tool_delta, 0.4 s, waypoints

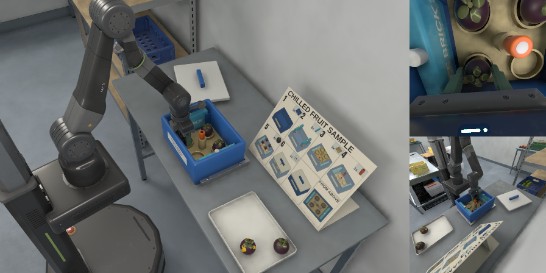R -77 1078 966, 8 100 4, 49 0 -87, 52. Base. Camera 1130, 0 74 67, 100 0 0

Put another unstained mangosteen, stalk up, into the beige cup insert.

R500500500500499498515 B500500500
